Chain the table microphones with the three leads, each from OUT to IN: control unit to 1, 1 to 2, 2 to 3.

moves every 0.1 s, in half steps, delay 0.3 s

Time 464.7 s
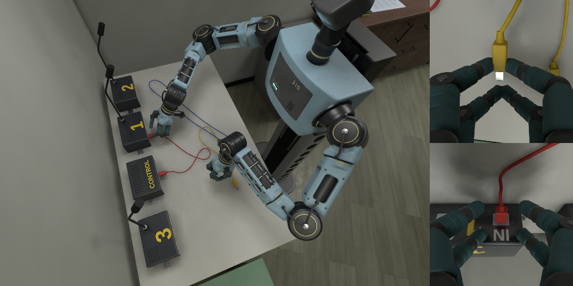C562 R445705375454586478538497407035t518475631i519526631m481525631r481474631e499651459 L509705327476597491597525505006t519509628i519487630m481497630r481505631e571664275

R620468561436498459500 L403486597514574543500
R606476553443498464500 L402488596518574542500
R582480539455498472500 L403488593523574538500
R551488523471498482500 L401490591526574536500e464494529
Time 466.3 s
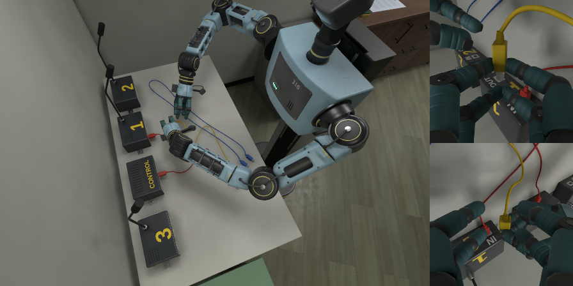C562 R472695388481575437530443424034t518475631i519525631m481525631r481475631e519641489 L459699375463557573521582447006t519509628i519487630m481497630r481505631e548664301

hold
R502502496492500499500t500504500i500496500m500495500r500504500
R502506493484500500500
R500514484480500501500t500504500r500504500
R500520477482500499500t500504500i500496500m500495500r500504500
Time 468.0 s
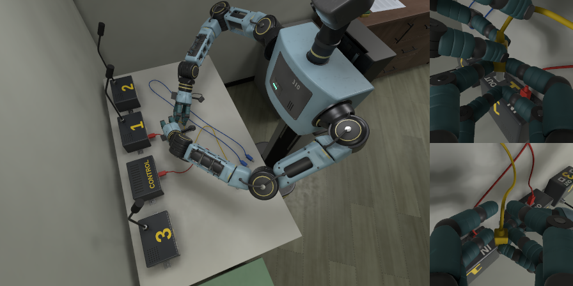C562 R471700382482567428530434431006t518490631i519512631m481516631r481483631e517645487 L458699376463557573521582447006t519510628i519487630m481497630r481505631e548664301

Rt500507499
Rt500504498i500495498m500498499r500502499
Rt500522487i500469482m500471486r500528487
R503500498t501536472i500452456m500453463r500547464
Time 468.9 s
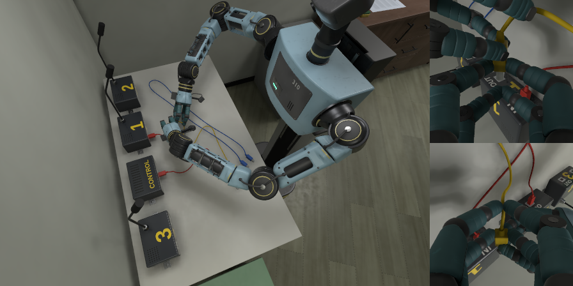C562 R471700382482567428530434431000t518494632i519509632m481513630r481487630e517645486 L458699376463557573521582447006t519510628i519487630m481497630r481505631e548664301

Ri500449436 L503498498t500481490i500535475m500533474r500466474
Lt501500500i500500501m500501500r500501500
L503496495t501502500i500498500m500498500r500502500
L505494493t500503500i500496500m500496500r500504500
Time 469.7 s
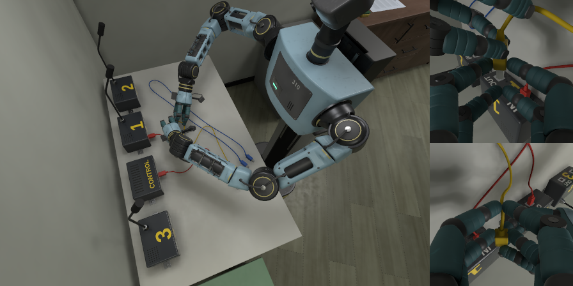C562 R471700382482567428530434431000t518493631i519508631m481513630r481487630e517645486 L459698375463557573521582447017t519515629i519482631m481491631r481512631e548664300

R458520544548500513500 L595484414476456486500
R437532565572502520500 L616500411470438478500
R421540578585504527500e457510455 L628512411465426472500
R414548581586506531500e452512446 L631518411467418468500
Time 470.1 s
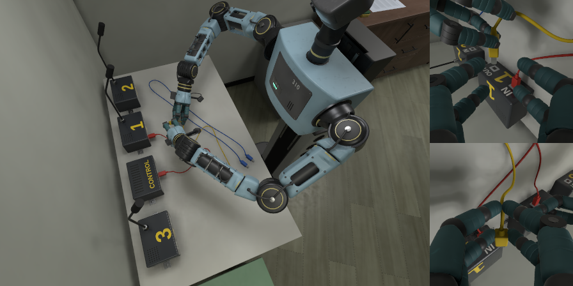C562 R468702385480574436532443424000t518493631i519508631m481513630r481487630e516645485 L467694364456563564530578444032t519524631i519476631m481477631r481523631e556662286

R419554565574506528500 L630520410469416464500
R431560539552504520500 L627520406470414460500
R452554517530504512500 L627522406475414456500
R474536506 L627522406480414452500
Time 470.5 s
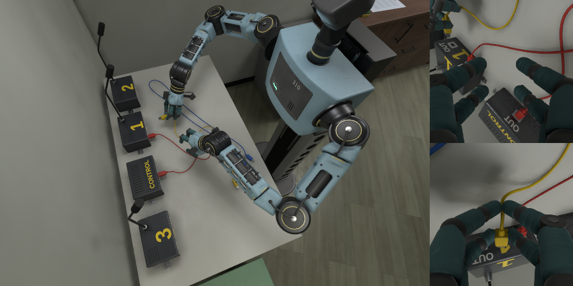C562 R455710398467591473536485408000t518493631i519508631m481513630r481487630e510647478 L488697349449580531564560451031t519523631i519476631m481477631r481524631e566660275

R490518503 L627524406486414450500
L629524405489414447500
R503500500501500502500 L626526405496416447500
L625530406502418448500
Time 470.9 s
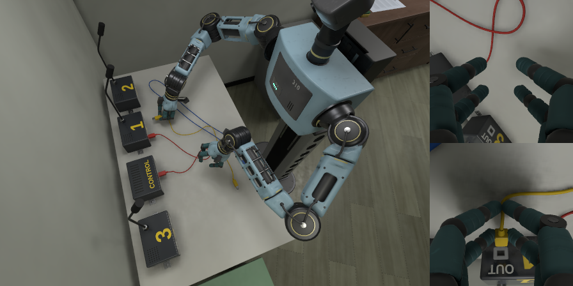C562 R449717400462592485535499406000t518493631i519508631m481513630r481487630e507650473 L508701333463593501592536483031t519523631i519477631m481477631r481524631e572660271

L606540418504430453500e566490471
L581552438504446466500
L551550462503466478500
L528536480
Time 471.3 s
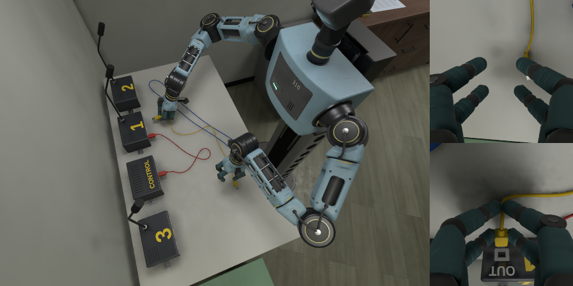C562 R449717400462591486535500406000t518493631i519508631m481513630r481487630e507650473 L528706319492599491596510526031t519523631i519477631m481477631r481524631e582660267

hold
hold
hold
hold
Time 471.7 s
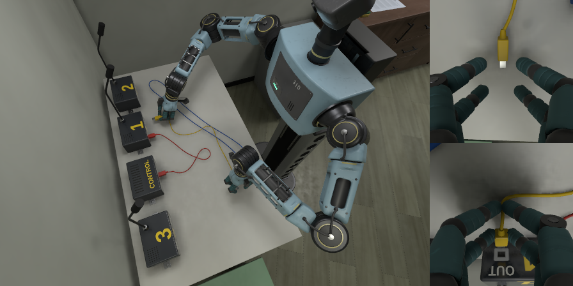C562 R449717400462591486535500406000t518493631i519508631m481513630r481487630e507650473 L534713314503600492592500540031t519523631i519477631m481477631r481524631e587659265

R486498496498498504500
R470498491495496507500
R456498486
R451498483
R454498483
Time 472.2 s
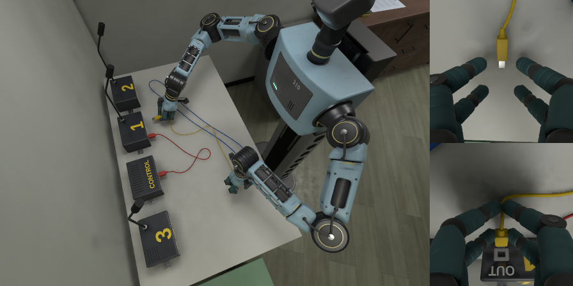C562 R448717400461591485535500406000t518493631i519508631m481513630r481487630e506650472 L534713314504600492592500540031t519523631i519477631m481477631r481524631e587659265

R460498485
R474496490
hold
hold
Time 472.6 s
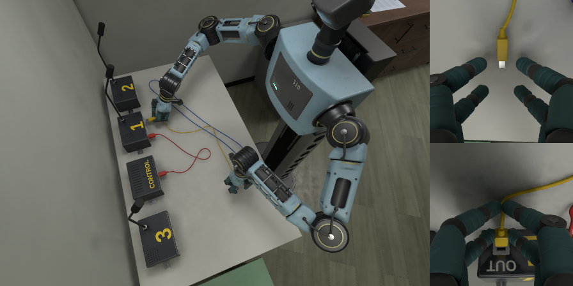C562 R440718397460590483536499407000t518493631i519508631m481513630r481487630e504652468 L534713314504600492592500540031t519523631i519477631m481477631r481524631e587659265

hold
R496498498
hold
R493498498
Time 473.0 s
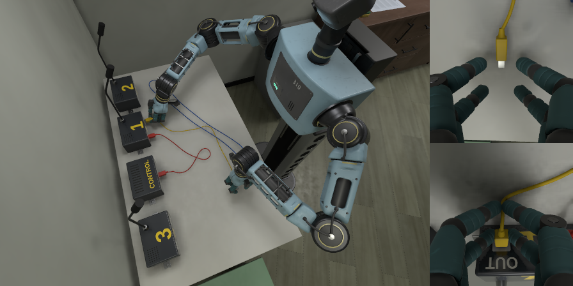C562 R438717396460590483536499407000t518493631i519508631m481513630r481487630e503652467 L534713314503600492592500540031t519523631i519477631m481477631r481524631e587659265

R489498496
R485498494
R482498494
R482498494
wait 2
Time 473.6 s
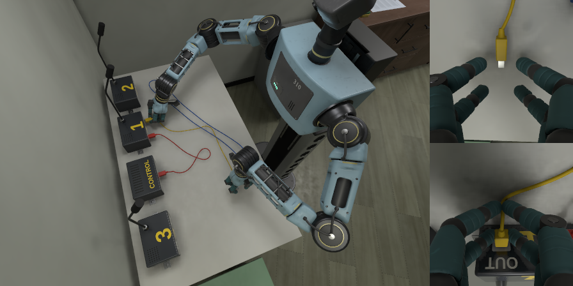C562 R437717396460590483536499407000t518493631i519508631m481513630r481487630e503652466 L535713314503600491592500540031t519523631i519477631m481477631r481524631e587659265

hold
hold
R496496498
R503496500 L500500500
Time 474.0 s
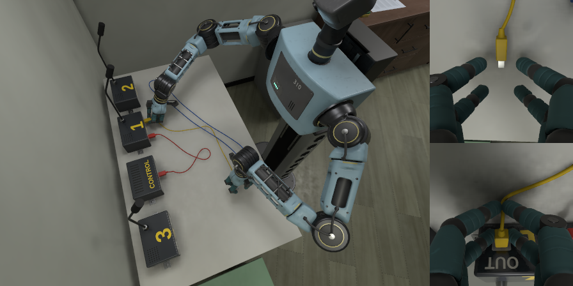C562 R436718396460590483536499407000t518493631i519508631m481513630r481487630e503652465 L534713314503600492592500540031t519523631i519477631m481477631r481524631e587659265

hold
R504496502
hold
R503496500
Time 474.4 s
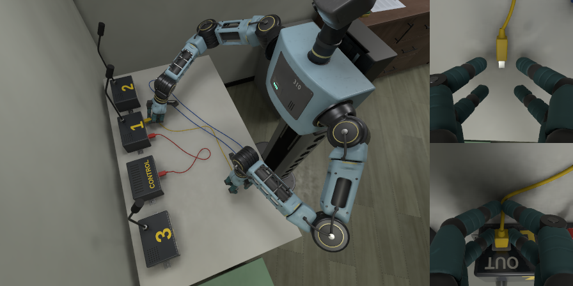C562 R436718396460590483536499407000t518493631i519508631m481513630r481487630e503652465 L534713314504600492592500540031t519523631i519477631m481477631r481524631e587659265

hold
hold
L505520496t500495500i500505500m500505500r500494500
L506540495
L508546494t500495500i500505500m500505500r500494500
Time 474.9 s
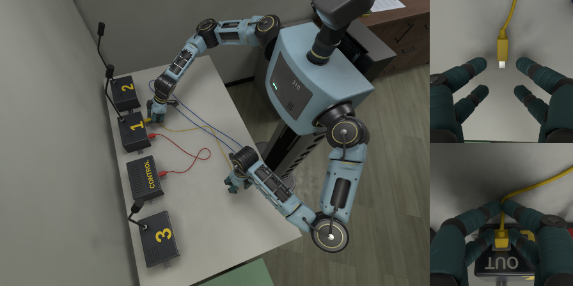C562 R436718396460590483536499407000t518493631i519508631m481513630r481487630e503652466 L534713314504600492592500540031t519523631i519477631m481477631r481524631e587659265

L506540495t500495500i500505500m500505500r500494500
L505524496t500495500i500505500m500505500r500494500
Lt500495500i500505500m500505500r500494500
Lt500495500i500505500m500505500r500494500
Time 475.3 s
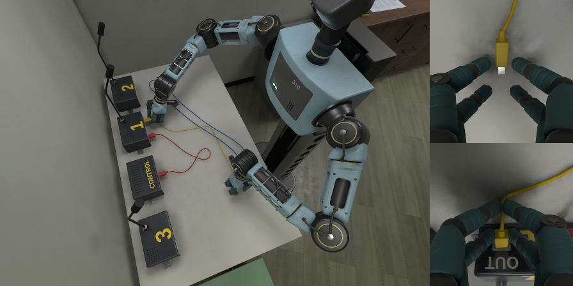C562 R437718396460590483536499407000t518493631i519508631m481513630r481487630e503652466 L535719313504600492592500540019t519517631i519482631m481482631r481517631e589661266

Lt500495500i500505500m500505500r500494500
Lt500501500i500499500m500505500r500494500
Lm500505500r500494500
Li500500499m500505500
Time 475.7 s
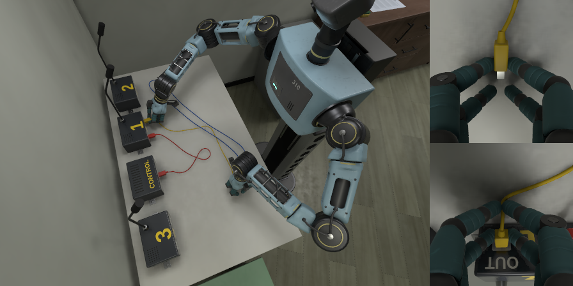C562 R437718396460590483536499407000t518493631i519508631m481513630r481487630e503652466 L535721313504600492592500540011t519513632i519486632m481488631r481510631e589661266

Lt500498499i500502499m500501499r500499499
Lt500481491i500528486m500525485r500475484
Lt500466478i500546463m500543461r500457459
Lt500460466i500551441m500548439r500453437
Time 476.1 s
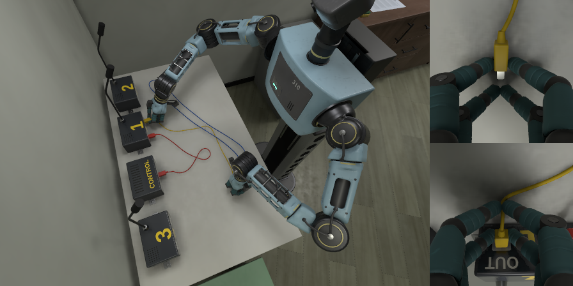C562 R437718396460590483536499407000t518493631i519508631m481513630r481487630e503652466 L535721313504600492592500540013t519514631i519485631m481492632r481506632e590661266

Li500551442m500547441r500454439
Rt500540466i500451445m500451450r500548452 L503496500t499463469
R503498500t500521485i500468475m500467477r500532479 L503494500i500551441
Rt500493498i500502497m500499498r500501499 L501478502t499464470
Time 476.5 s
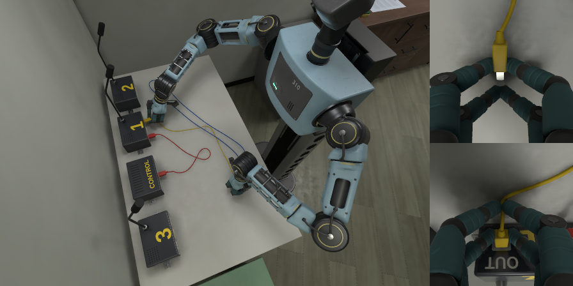C562 R437718396460590483536499407000t518493631i519508631m481513630r481487630e503652466 L535721313504600492592500540006t519509629i519487631m481495630r481503630e589661266

R500498500500500500500t500482500i500517500m500512501r500488502 L501454502501502502500
R500494500t501480501i500520501m500513501r500487502 L487432513499510506500
R500488500m500513501r500486501 L469424532496524514500
R503472500t500496500i500507500m500505500r500494500 L444432558493540523500
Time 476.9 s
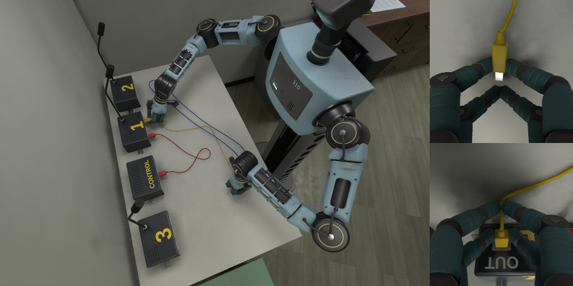C562 R437718396460590483536499407008t518487630i519511629m481516630r481484630e503652466 L535718313503600492592500539006t518509628i519487631m481495630r481503630e589660265

R501446502i500501500m500501500r500499500 L423452577492552532500
R513420500496500498500t500502500r500502500 L410470589494562538500
R535404495488500494500m500499500 L405482596498566540500t501464471i500551440e429508536
R572410491474500487500 L402486596502568542500
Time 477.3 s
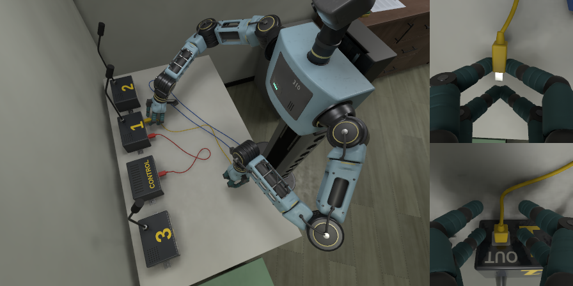C562 R436714396460590483536499407036t519474631i519526631m481526631r481473631e503651466 L527707320491599489597511522006t518509628i519487631m481495630r481503630e581660268

R615434488458500480500 L402486596505568542500
R647456483446498474500 L401486594509570544500
R666470481438498470500 L401488594512570541500
R662476482439498472500 L401488594517570540500
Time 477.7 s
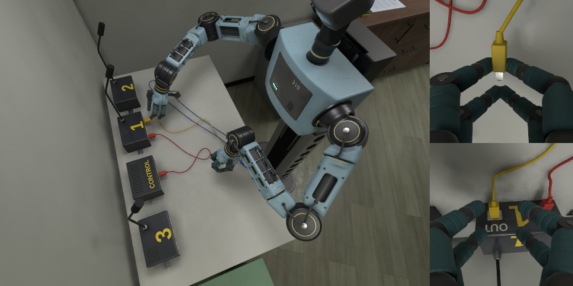C562 R445700395464589473536486408035t519475631i519526631m481526631r481475631e506646474 L511704335468595497594532487006t519509629i519487631m481495630r481503630e570662273

R643480484444500475500 L400488592521570539500
R607486487458500482500 L398488591525570539500e469498525
R564492490 L397488592529570536500
R531496494 L396488591530570532500
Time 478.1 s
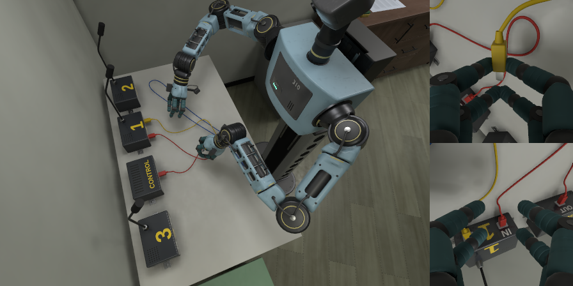C562 R470696392477580445532453418034t519475631i519525631m481525631r481475631e518641489 L494703351452585519574552457006t519509629i519487631m481495630r481503630e565662278

L394488589534568529500
L398488581534562527500t499464472i500551439
L408488571533554522500
L431488552526540517500
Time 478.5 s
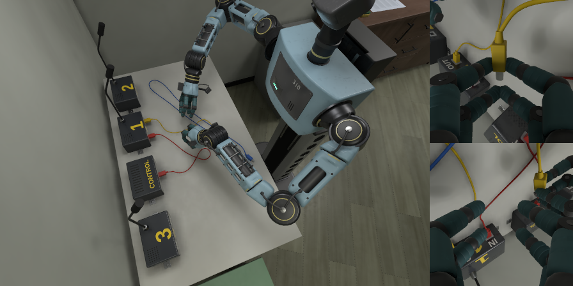C562 R478695390480575437529443423034t519475631i519525631m481525631r481475631e522638492 L475701369454570555540571442006t519509629i519487631m481495630r481503630e557661284

L461490531
hold
L497498502
L502498499502500503500
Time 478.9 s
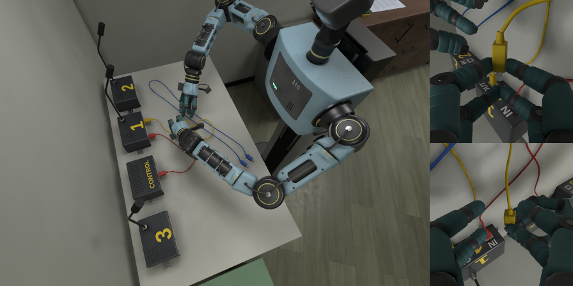C562 R478695390480575437529443423034t519475631i519525631m481525631r481475631e523638492 L465699377463559572522581445006t518509629i519487631m481495630r481503630e550662295

hold
L502500499
hold
R502498499499500498500t500505500i500495500m500495500r500506500
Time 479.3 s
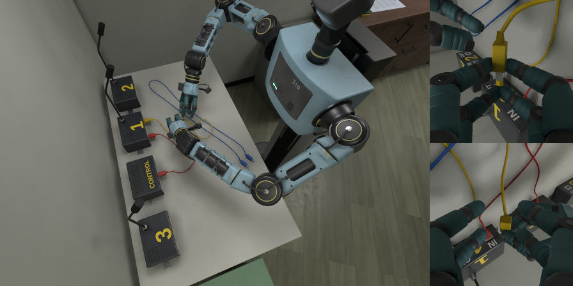C562 R478695390480575437529443423034t519475631i519525631m481525631r481475631e522638492 L465699378463557573520582447006t518509629i519487631m481495630r481503630e550663296

R503502495492498499500 Lt500464473i500551438
R503504490485498497500t500505500m500495500r500506500
R500512484482498496500t500505500i500496500m500495500r500506500
R498518478482498496500t500505500i500496500m500495500r500506500
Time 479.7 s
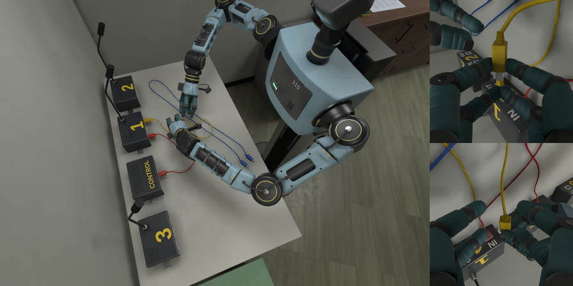C562 R478695390481574436529442424028t519478631i519522631m481522631r481479631e523638492 L464699378462557573520582447006t518509629i519487631m481495630r481503630e550663296

R498522471t500505500i500496500m500495500r500506500
R498524471t500505500i500496500m500495500r500506500
R498518478497500500500t500505500i500496500m500495500r500506500
R502510486t500505500i500496500m500499500r500501499
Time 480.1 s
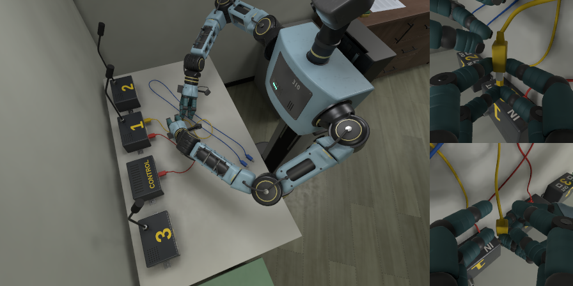C562 R478697387483568429529434430018t519484631i519518631m481517631r481485631e522640491 L464699378462557573520582447006t518509629i519487631m481495630r481503630e550663296

Rt500505500i500496500m500500499r500501499
Rt500505500i500496500
Rt500505499i500496500
Rt500505500i500496500 Lt500465473i500550437
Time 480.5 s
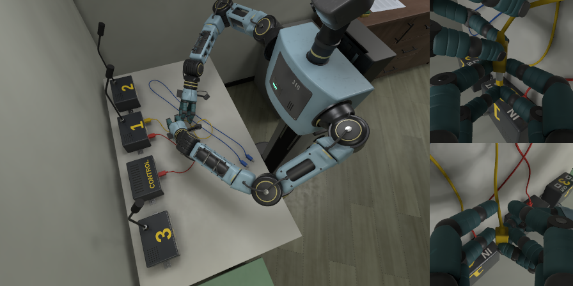C562 R477700384484567428529433431007t519490631i519514631m481516632r481485632e520643490 L464699378462557573520582447006t518509629i519487631m481495630r481503630e550663296

Rt500505500i500496500
R502498499t500505500i500496500m500501500
Rt500503499i500499499m500500501
Rt500518489i500473484m500473487r500528485
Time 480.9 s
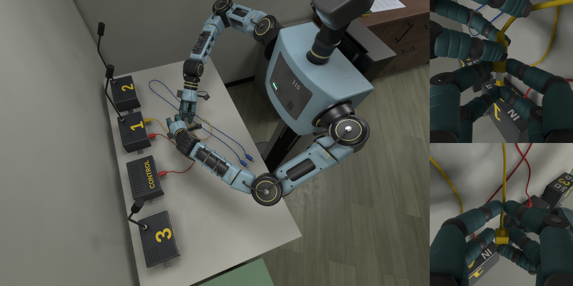C562 R477700384484567428529433431000t519496632i519510632m481517631r481485632e520643490 L464699378462557573520582447006t518509629i519487630m481495630r481503630e550663296

Rt500532474i500455460m500453464r500547462
Rt500539461i500449438m500448442r500552440
Rt500537463
hold
Rt499535466 L503498498500500500500t500478488i499539471m500534473r500466472
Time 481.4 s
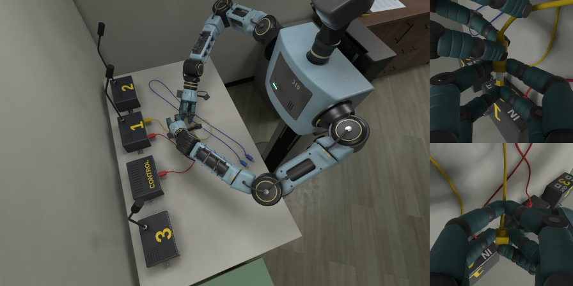C562 R477700384484567428529433431000t519499630i519508631m481514631r481488631e520643490 L464699378462557573520582447006t518509629i519487631m481495630r481503630e550663296

Lt500498499i500504498m500504498r500496498
L505496496t500502500i500498500m500498500r500502500
L505494493t500504500i500496500m500496500r500504500
Rt500535466m500450443 L510486484t500510501i500492500m500488500r500513500
L523472464t500514501i500489499m500486500r500516500
R495500509504500502500 L545466447493488498500t500508502i500493500m500488501
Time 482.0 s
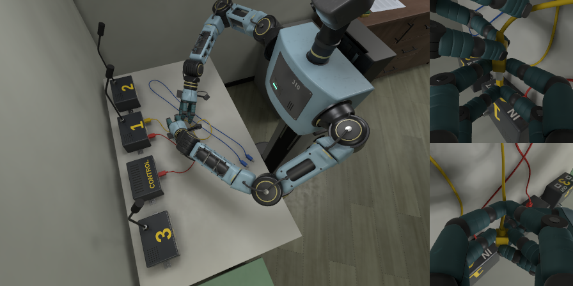C562 R477700384484567428529433431000t519500628i519509631m481514630r481488631e520643489 L465699378463557573520582447011t518512629i519484631m481492630r481506631e550663296

R479504532514500504500 L580472439482466494500t500503501i500498500r500509500
R459508561523500507500 L613486443472440487500
R440514586533500509500 L638500455467418481500m500498500
R428516603540502512500 L647508463464402475500
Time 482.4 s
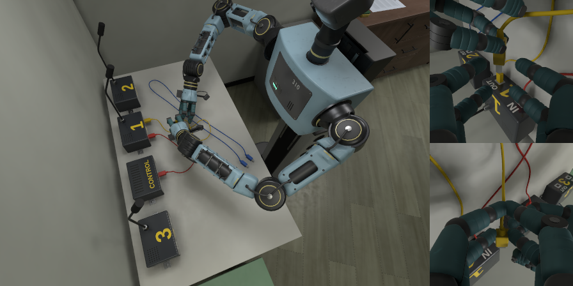C562 R476700385483568429529434430000t519501628i519509631m481513630r481488631e521642490 L468695372460558571523581446032t518524631i519475631m481479631r481520631e554661287

R420518612544502514500 L645512464465392472500
R418520616544502514500 L644512462467388468500
R418520616545502515500 L644514460471388464500
R420520615545502515500e492492496 L647518460475390459500e473544578
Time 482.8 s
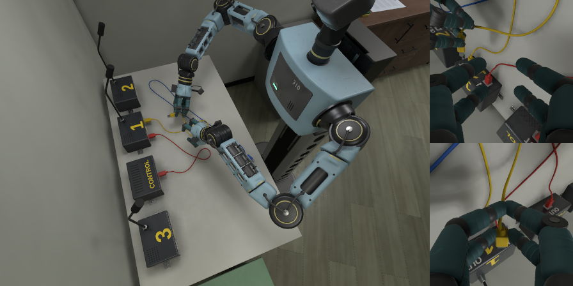C562 R465703401478580444532452419000t519501628i519509631m481513630r481488631e521639491 L492697363445577531560563451031t518523631i519476631m481477631r481524631e561662280

R419518613546502517500 L647520463481390454500e459510561
R419522610544502516500 L648520461487392449500e443460535
R420530602541502516500 L646520458493392449500e448438505
R427540581535502515500 L643522455499392447500e471440480
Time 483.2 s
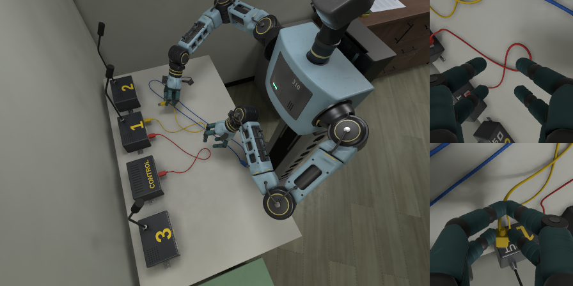C562 R453706418472588462535472410000t519501628i519509631m481513630r481488631e521638491 L512700357454588493588545484031t518523631i519476631m481477631r481524631e558668290

R438552554524502511500 L642524454507392448500e502452458
R454550526516502508500 L629532459511404453500e521460443
R475534510 L602548468510426464500e526466443
L568552479509450475500e520474461
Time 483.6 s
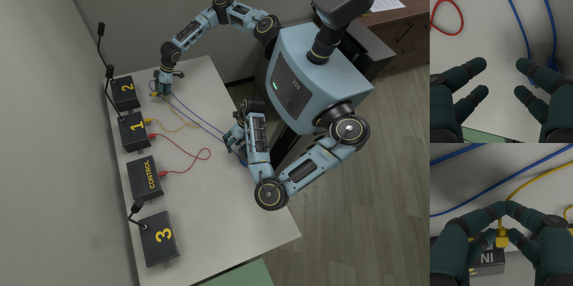C562 R440712434465592481536494407000t519501628i519509631m481513630r481488631e518641488 L536704351489596475591520537031t518523631i519476631m481476631r481524631e552659288

L538538490504472486500e511482476
R502502499 L519520495
hold
hold
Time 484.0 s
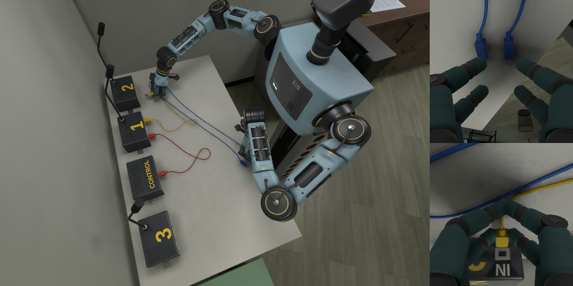C562 R435717436463592486535500406000t519501628i519509631m481513630r481488631e516643486 L551711346516597481571502570031t518523631i519476631m481476631r481524631e556655281

hold
hold
hold
hold
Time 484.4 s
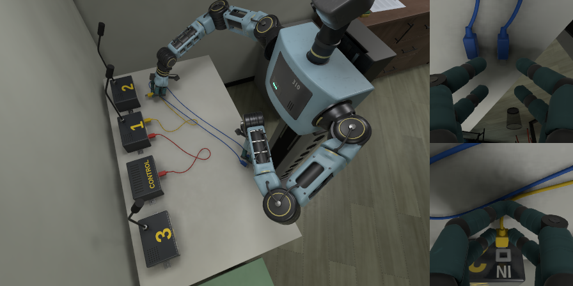C562 R435718436463592486535500406000t519501628i519509631m481513630r481488631e516643486 L553712346519597482568500573031t518523631i519476631m481476631r481524631e556654280

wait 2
R487494493500498500500
R473492486500496500500
R459492481
R457496481
R455496482501498502500
R462496484
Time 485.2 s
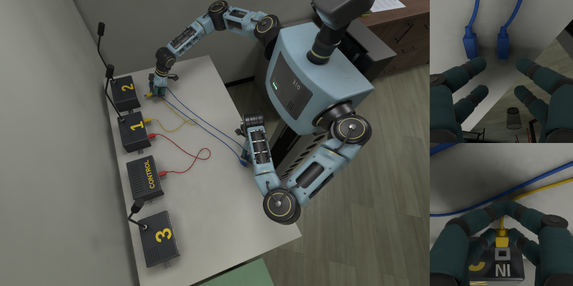C562 R433717435463592485536500407000t519501628i519509631m481513630r481488631e513645483 L553712346519597482568500573031t518523631i519476631m481476631r481524631e556654280

R476496489
R487496493
L500500497
hold
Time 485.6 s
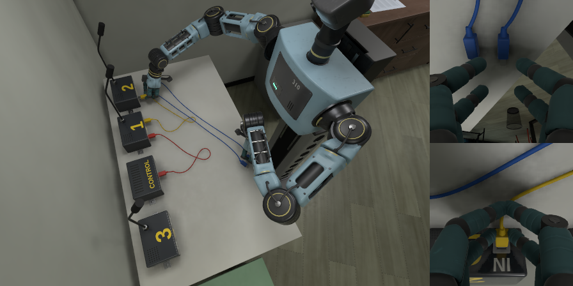C562 R426717432464592485537500407000t519501628i519509631m481513630r481488631e510647478 L553712346518597482568500573031t518523631i519476631m481476631r481524631e556654280

hold
hold
R491498495
R487498493
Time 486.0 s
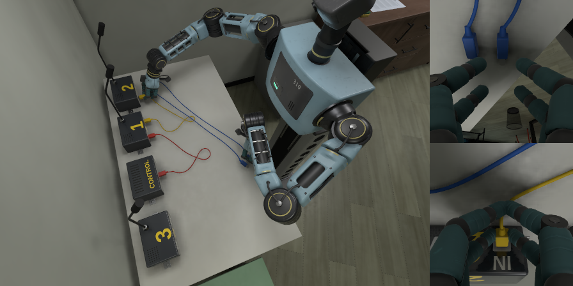C562 R425717432463592486537500407000t519501628i519509631m481513630r481488631e509647478 L553712345518597482568500573031t518523631i519476631m481476631r481524631e556654280

R483498491
R483498491
R483498491m500450444
hold
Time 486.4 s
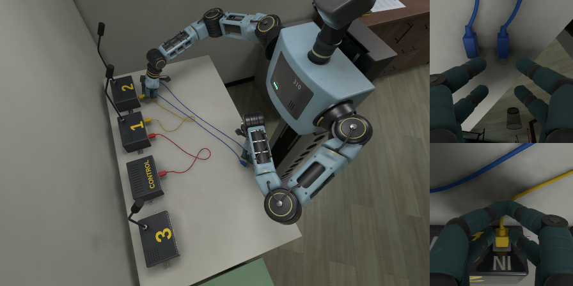C562 R425717432463592486537500407000t519501628i519509631m481513630r481488631e509647477 L553712346518597482568500573031t518523631i519476631m481476631r481524631e556654280

hold
hold
hold
R498498497
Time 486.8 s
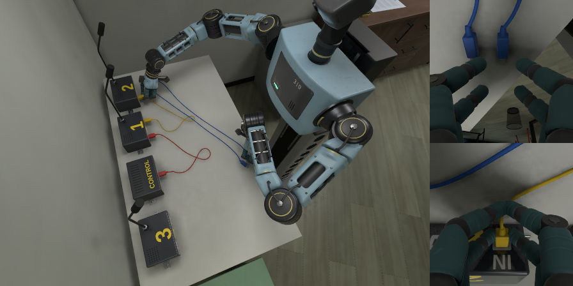C562 R424717432463592486537500407000t519501628i519509631m481513630r481488630e508648476 L553712345518597482568500573031t518523631i519476631m481476631r481524631e556654280

R503498498
R504498499
R504498499 L502500499
hold
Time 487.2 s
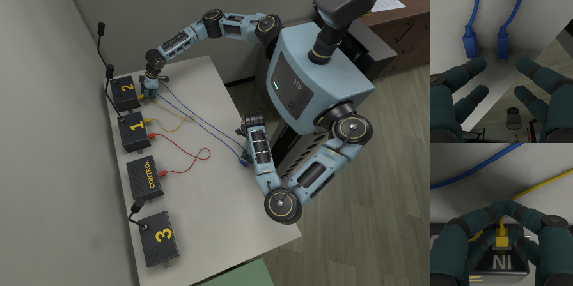C562 R424717432463592486537500407000t519501628i519509631m481513630r481488631e508648476 L553712345518597482568500573031t518523631i519476631m481476631r481524631e556654280

hold
hold
L509520498t500495500i500504500m500505500r500496500
L515538496
L515546493t500495500i500504500m500505500r500496500
